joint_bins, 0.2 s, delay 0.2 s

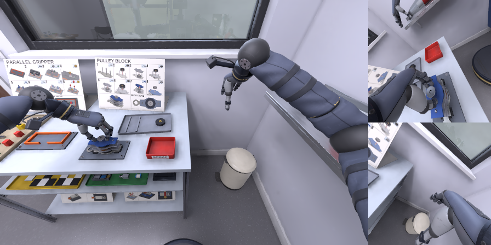R joints 87 29 -63 92 -124 96 -126, 619 -112 203, 0 0 -100, 100 0 0, 96, tips 15 -12 123, 21 106 124, 4 106 125, -13 107 122, -28 104 102. L joints 80 84 -78 99 120 -71 -57, 456 389 85, 0 0 -100, -38 93 0, 32, tips 15 -23 124, 24 -70 126, 7 -71 126, -10 -40 65, -21 -39 60. Torso joints 631. Base. Camera 133 9 490, 74 8 -66, 11 -99 0

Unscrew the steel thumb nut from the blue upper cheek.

131 128 127 127 130 128 128 255 128 128 128 128 128 128 128 128 128 128 128 128 128 128 128 142 103 114 103 130 81 66 86 128 128 128 128 128 128 128 128 128 128 128 128 128 128 128 125 128 128 128
